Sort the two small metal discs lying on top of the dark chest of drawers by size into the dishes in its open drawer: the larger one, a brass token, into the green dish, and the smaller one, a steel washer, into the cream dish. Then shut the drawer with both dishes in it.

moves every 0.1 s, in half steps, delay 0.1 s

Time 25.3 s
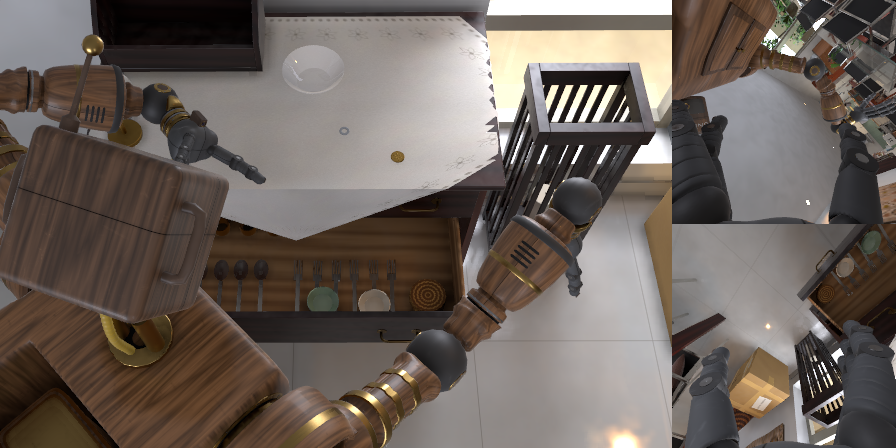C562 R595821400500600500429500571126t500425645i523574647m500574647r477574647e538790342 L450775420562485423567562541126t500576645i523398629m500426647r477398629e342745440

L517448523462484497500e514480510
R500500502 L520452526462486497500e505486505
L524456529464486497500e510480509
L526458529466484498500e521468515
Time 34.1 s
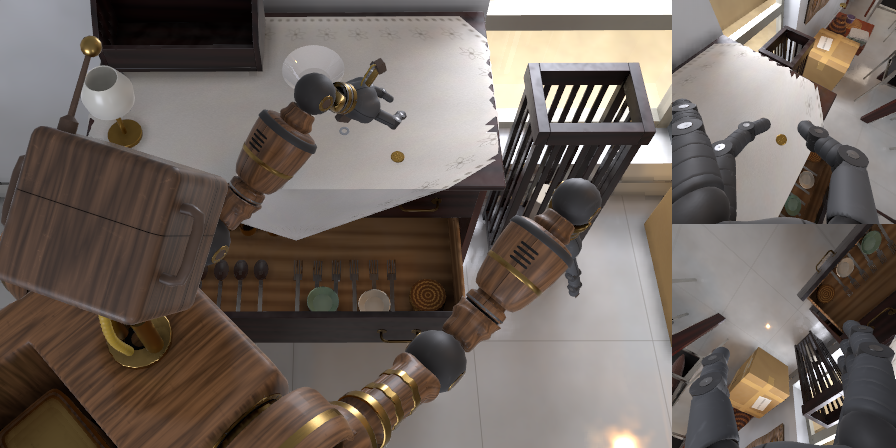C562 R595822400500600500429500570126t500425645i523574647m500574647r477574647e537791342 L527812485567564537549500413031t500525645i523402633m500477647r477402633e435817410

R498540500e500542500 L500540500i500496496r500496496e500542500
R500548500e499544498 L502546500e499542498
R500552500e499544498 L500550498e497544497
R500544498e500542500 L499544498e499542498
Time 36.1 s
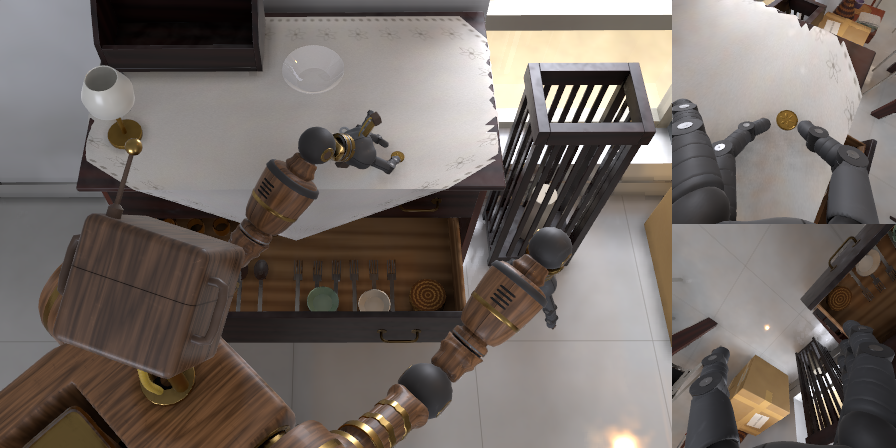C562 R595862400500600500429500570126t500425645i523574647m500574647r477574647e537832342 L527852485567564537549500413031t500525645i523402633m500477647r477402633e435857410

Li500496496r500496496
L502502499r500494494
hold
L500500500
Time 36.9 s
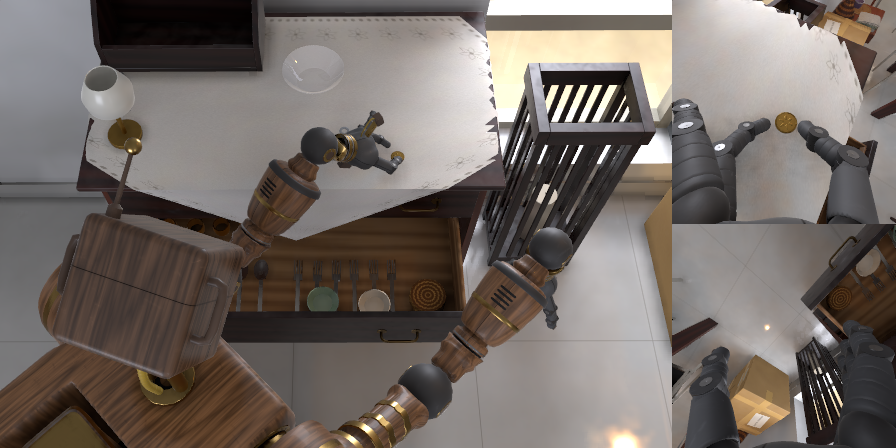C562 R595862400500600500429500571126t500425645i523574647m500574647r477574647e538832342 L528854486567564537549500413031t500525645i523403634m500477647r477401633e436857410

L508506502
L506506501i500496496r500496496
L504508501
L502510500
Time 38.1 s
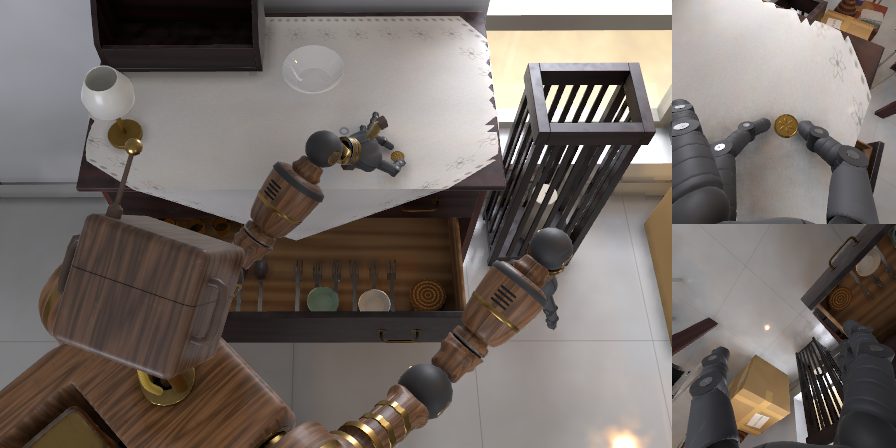C562 R595862400500600500429500570126t500425645i523574647m500574647r477574647e538832342 L530857487567564538548501413031t500525645i523401632m500477647r477398630e437857410

Lr500495495
Lr500497497
Lr500497497
L499504498r500497496
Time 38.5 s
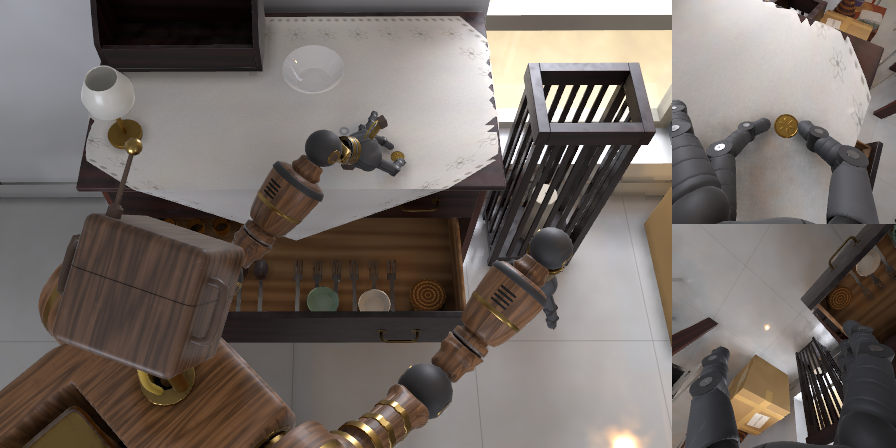C562 R595862400500600500429500570126t500425645i523574647m500574647r477574647e538832342 L530857487567564538548501413031t500525645i523397629m500477647r477396628e437857410

L499506498t500498500m500503500r500500499
L500506500t500496500m500505500r500502501
L500506500t500496500m500505500
Lt500496500m500506500r500501501
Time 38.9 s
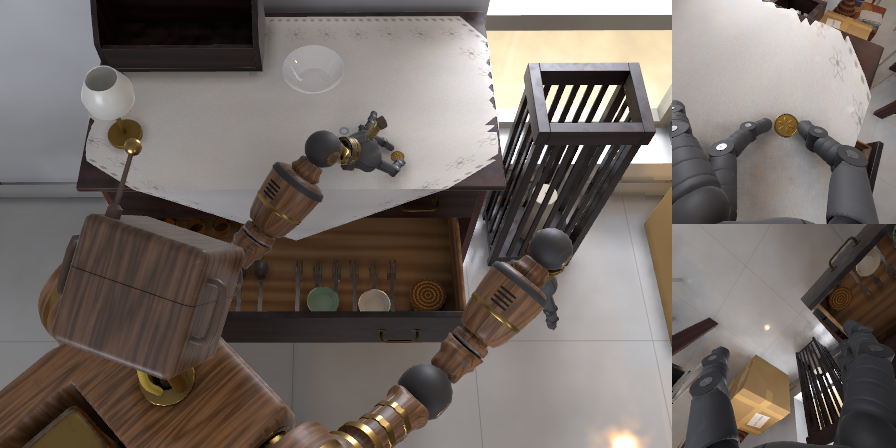C562 R595862399500600500429500570126t500425645i523574647m500574647r477574647e538832342 L530857486567564538548501412025t500523645i523397629m500480647r477397628e437857410

Lt500496500m500506500r500501501
Lt500496500m500506500
Lt500495500m500506500
Lt500495500m500506500
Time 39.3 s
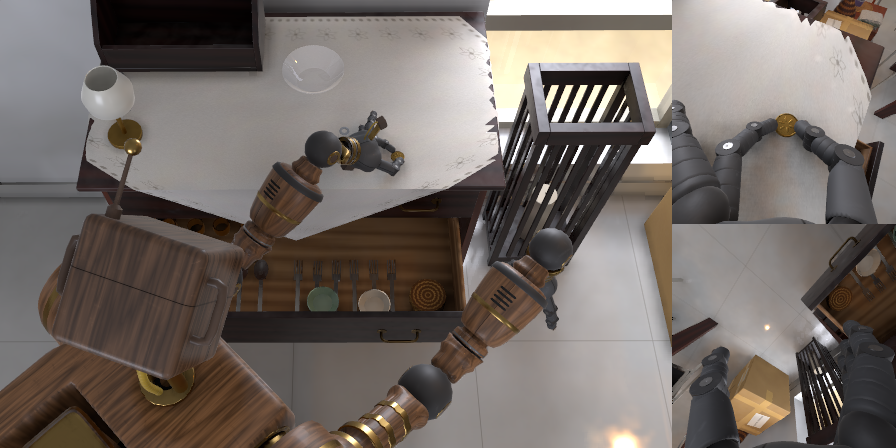C562 R595862399500600500429500571126t500425645i523574647m500574647r477574647e538832342 L530857486567564538548501412017t500521645i523397629m500486647r477397628e437857410

Lt500495500m500506500
Lt500495500m500501499
Lt500499500m500503499
Lt500495498i500502502m500509496r500501501
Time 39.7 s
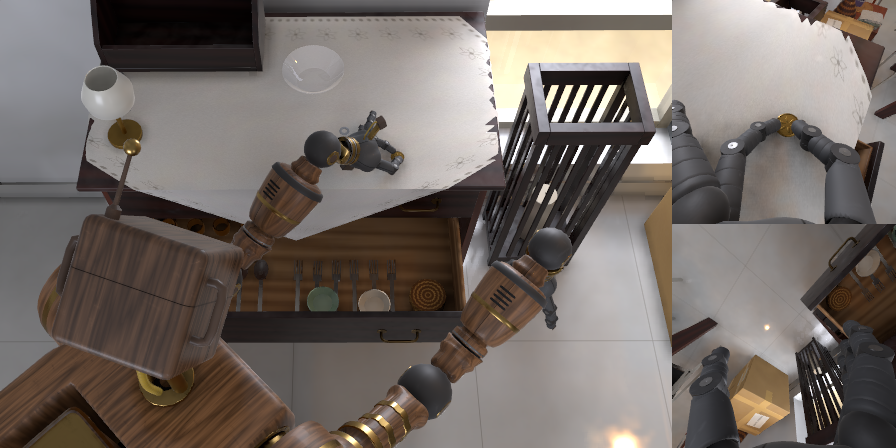C562 R594862400500600500429500570126t500425645i523574647m500574647r477574647e537832342 L530857486567564538548502412012t500518645i523397629m500488647r477398629e436857410

Lt500492496i500506505m500516493r500504504
L502508499t500489495m500519491r500508506
Li500506505r500508507
L502502499t500489496i500506505r500507506
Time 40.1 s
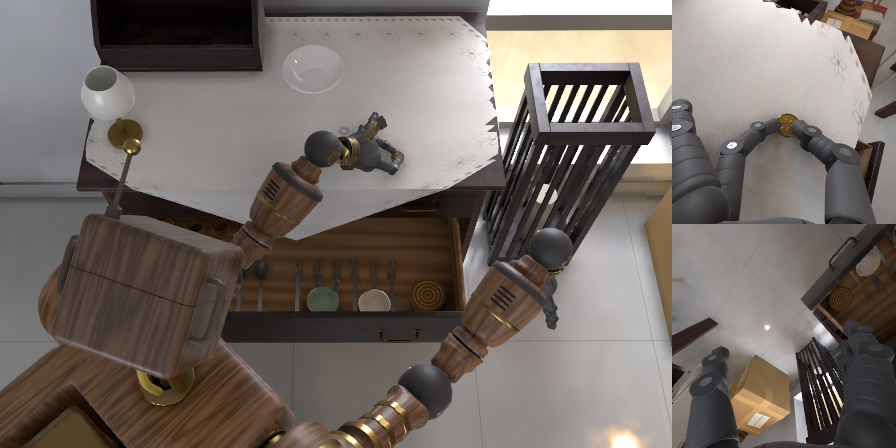C562 R595862399500600500429500571126t500425645i523574647m500574647r477574647e538832342 L530857487567564538548502412011t500518645i523402633m500489647r477398630e437857410

L502494499i500506505r500506505
L502482499i500507505r500508507
R498500501 L500474500i500507505r500509507
L498472500t500490497m500516493r500507505
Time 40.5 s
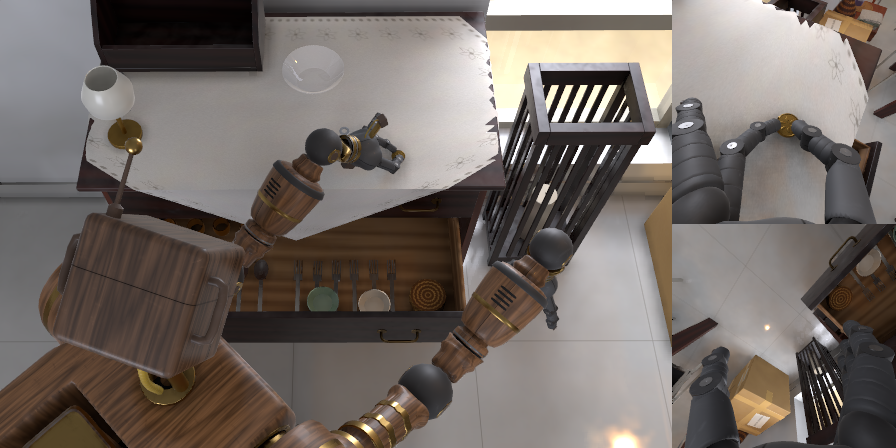C562 R595863400500600500429500571126t500425645i523574647m500574647r477574647e538832342 L530855486566565537548501412011t500518645i523409638m500489647r477405636e437856410

L498474500t500494498i500505503m500512496r500506504
L500484500t500495498i500501500m500509496r500502502
Li500499499r500501501
R500498498 Li500499499
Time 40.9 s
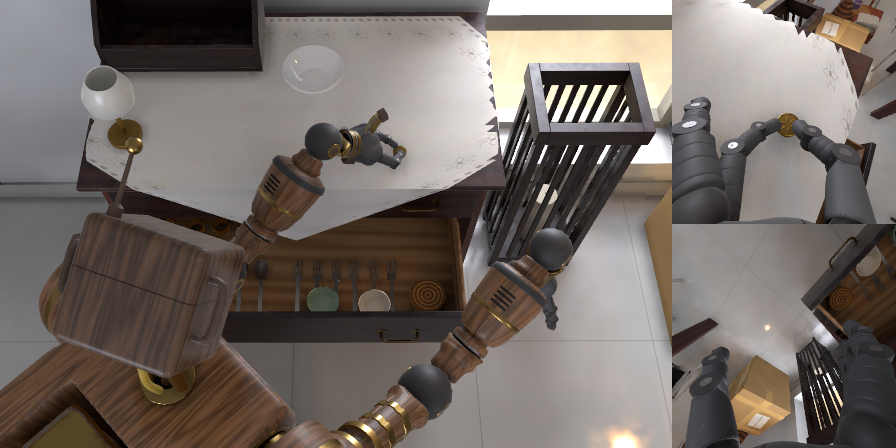C562 R595863399500600500429500571126t500425645i523574647m500574647r477574647e537832342 L530851486567564537548500412011t500519645i523414641m500489647r477410639e438855411

R501500502 L498500501i500502501r500498499
R501500504
L500500500
R498498500
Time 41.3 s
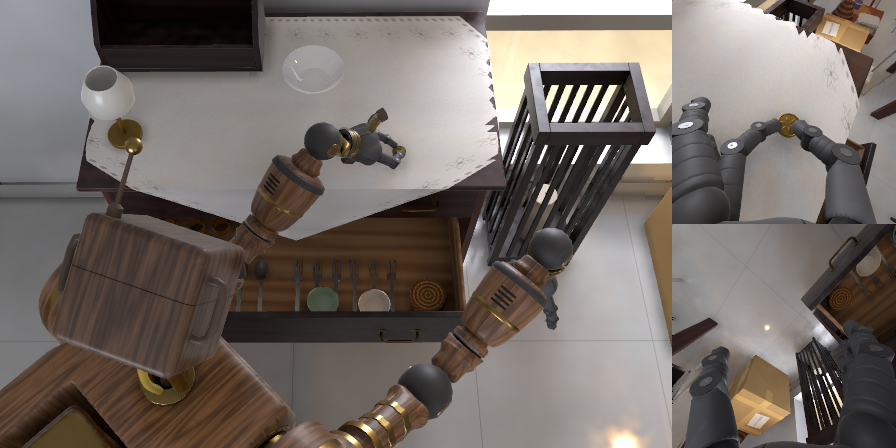C562 R595863400500600500429500570126t500425645i523574647m500574647r477574647e537832342 L530851487567564537548500413011t500519645i523414642m500490647r477410639e438855412

L495494488500504500500
L489492477500508500500
L483490461500514498500
R500500498 L478486447500520498500
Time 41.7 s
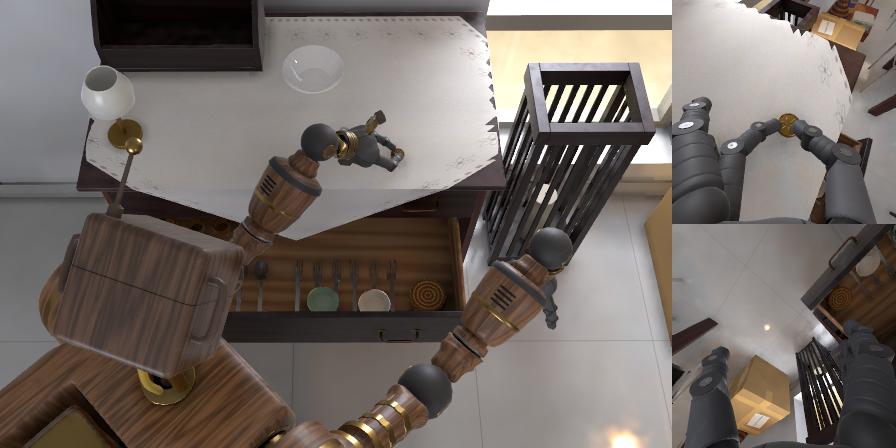C562 R595863400500600500429500570126t500425645i523574647m500574647r477574647e537832342 L528849482569564533543500410011t500519645i523415642m500490647r477410639e436857410

L470482431500526498500t500494498i500501500m500509496
L464480419501532496500t500492497i500502501m500511495
L462482412499534496500t500491497i500503502m500513495r500500499
L457484407499532496500t500490497i500505502m500514494
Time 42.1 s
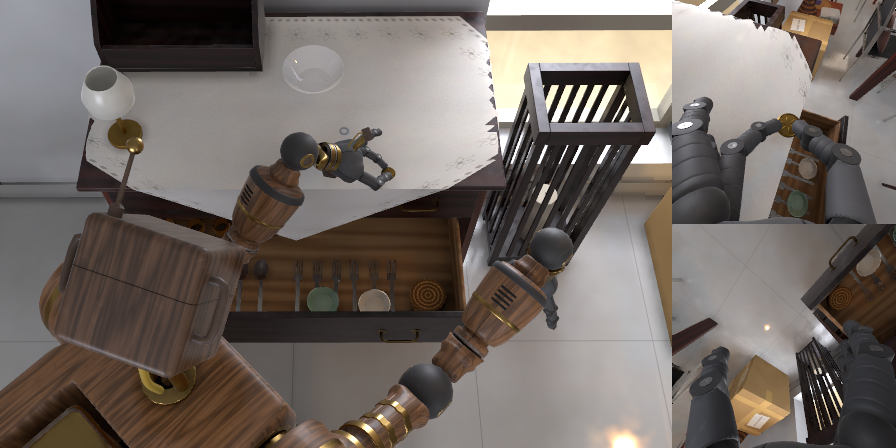C562 R595863400500600500429500570126t500425645i523574647m500574647r477574647e538832342 L522846467575562520526500403011t500519645i523416642m500490647r477410639e430861408

R498496500 L455490405499532494500t500489496m500516493r500501500
R500498498 L457498405500532492500t500488496i500503501m500517492
R502500499 L458514409500530492500i500502501
L455530415499530494500
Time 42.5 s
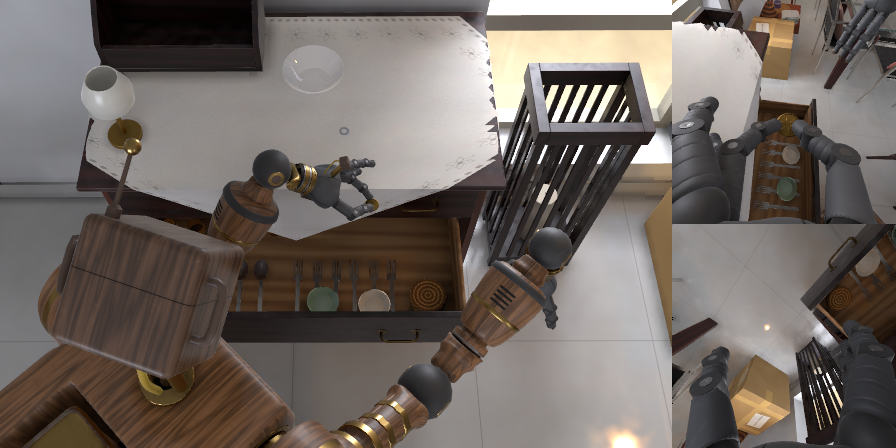C562 R595863400500600500429500571126t500425645i523574647m500574647r477574647e538832342 L511846444582558501500500400011t500519645i523421644m500490647r477416643e415868400

L453540431499534498500
L457546448498536500500
L463554464499536504500
L467562473501536506500t500490496m500516493
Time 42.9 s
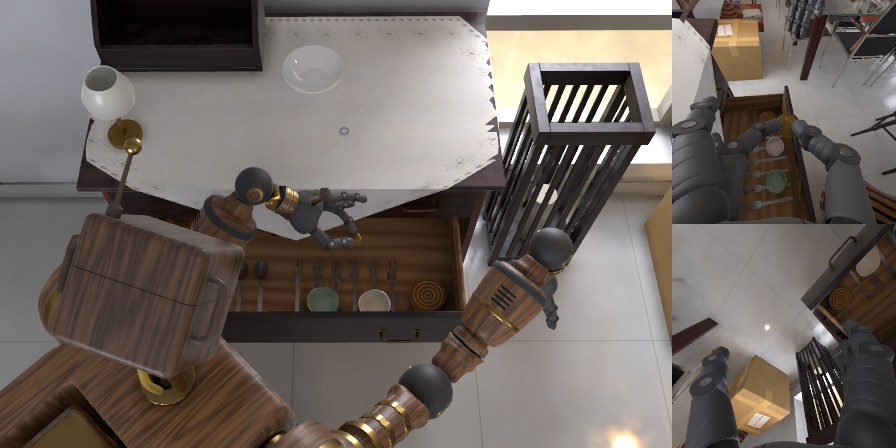C562 R595862400500600500429500571126t500425645i523574647m500574647r477574647e538832342 L503854432580557482478500402011t500519645i523422645m500490647r477416643e403870398

R498498500 L467574482502532507500t500493497i500501500m500511495
L468588488502524507500t500494498i500499499m500509497r500494496
L470598497502516507500i500496498r500493496
R500500502 L474602504502506507500i500495498r500493495
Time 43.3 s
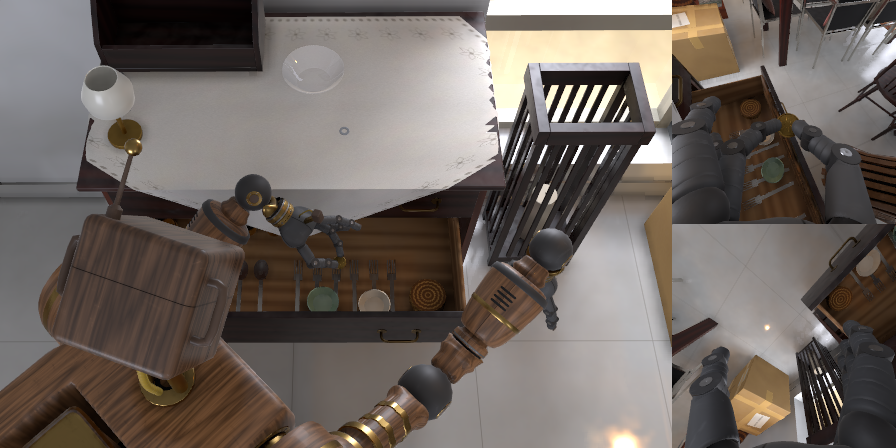C562 R595862399500600500429500570126t500425645i523574647m500574647r477574647e537832342 L496872428572561467458500409011t500519645i523422645m500490647r477416643e395870398

L478602507i500495498r500494496
L480600505501494504500
L482600508501490502500i500498499r500501500
L483602512501488502500i500499500m500510495r500501501
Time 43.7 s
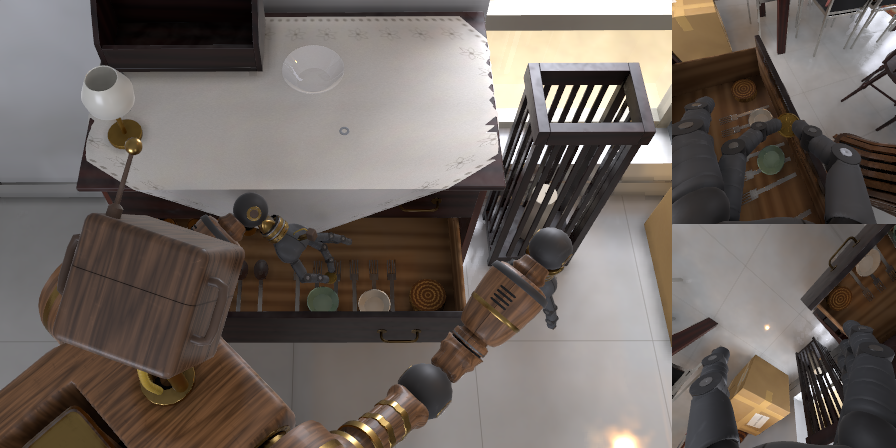C562 R595862400500600500429500570126t500425645i523574647m500574647r477574647e537832342 L491894430570564468459499409011t500519645i523417643m500490647r477409638e389871392

L485602513501484502500m500509496r500502501
L486602513502482500500t500493498i500502501m500511495r500503502
L486602515502480500500t500491497m500513494r500502501
L486600515500478500500t500490496m500514493r500503502
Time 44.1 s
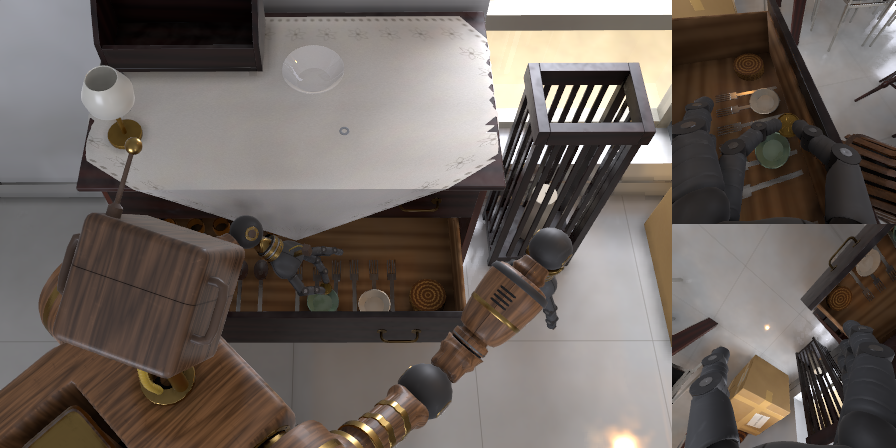C562 R595862400500600500429500570126t500425645i523574647m500574647r477574647e537832342 L488917433573565477470500405011t500519645i523417643m500490647r477412640e386872386

R500500500 L488594514500478500500t500489496i500503501m500516493r500503502
L490584514502480500500t500488496i500503501m500517492r500503502
L491570512502484500500i500503501r500502501
L494556509500486500500i500502501
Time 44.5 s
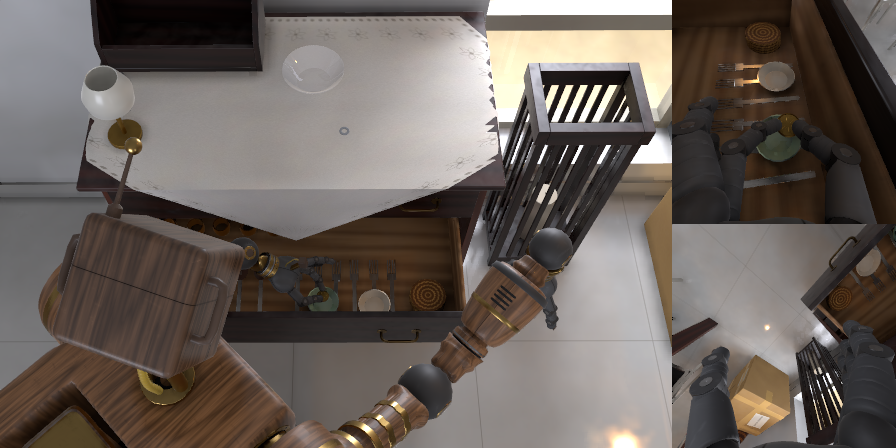C562 R595863400500600500429500570126t500425645i523574647m500574647r477574647e537832342 L486939437576564489486500401011t500519645i523421644m500490647r477415642e387872383

L496538507500490500500t500490496m500515493
L497524505500492500500t500493497m500511495r500501500
L498512501t500494498i500499499m500508496
Li500496498
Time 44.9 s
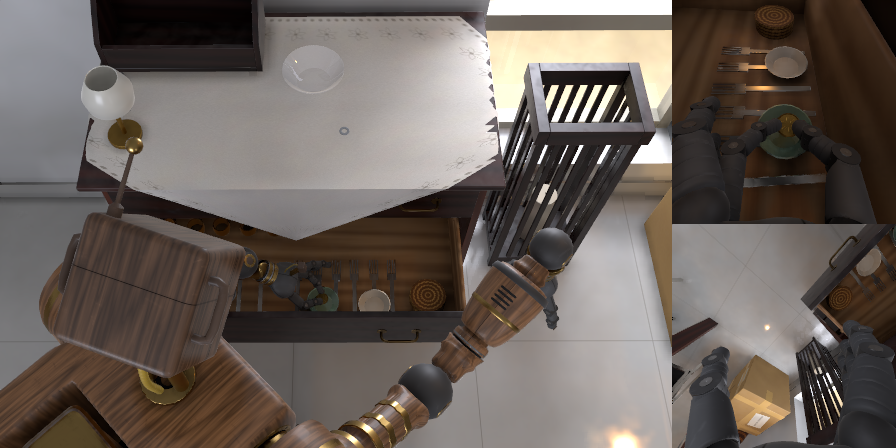C562 R595863400500600500429500570126t500425645i523574647m500574647r477574647e537832342 L485945438576564493492499400011t500519645i523422645m500490647r477417643e389873383

R497496497 Li500495498
L498498500
L502500500
L504508501i500499499r500499499
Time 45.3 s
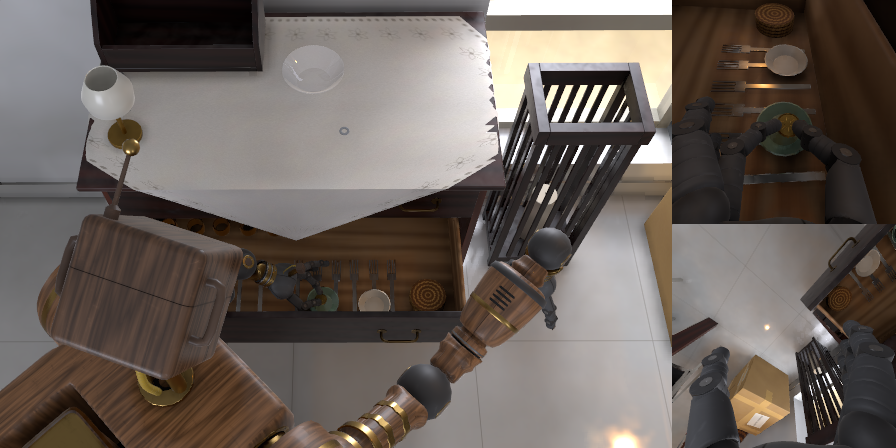C562 R594862400500600500429500570126t500425645i523574647m500574647r477574647e537832342 L484945438576564493492500400011t500519645i523417643m500490647r477417643e389873383

L506516499
R500498498 L504518499
L502516500502502500500i500499499
L500510500t500496498i500495498m500505497r500496498
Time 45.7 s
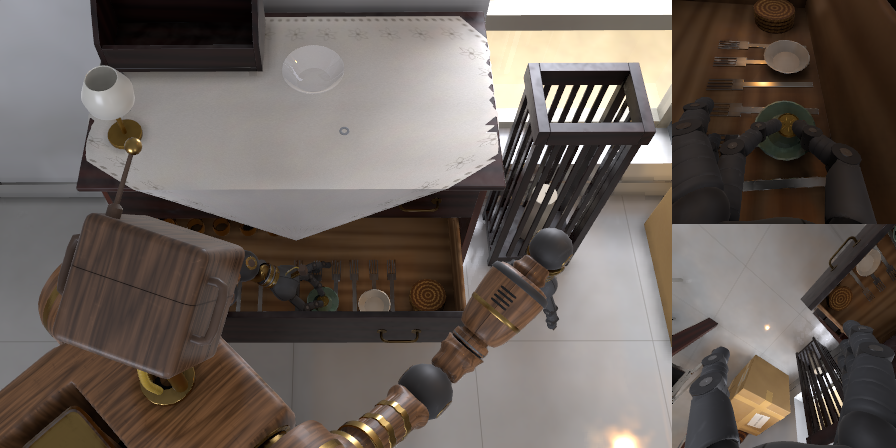C562 R595862399500600500429500571126t500425645i523574647m500574647r477574647e538832342 L486949438576564493491500400011t500519645i523417642m500490647r477416642e391873384

R498500501 L500506500t500499499i500490494m500498499r500490494
Lt500502500i500483489m500492500r500487491
Li500487491m500491500r500487491
Lt500503500i500490492r500490492
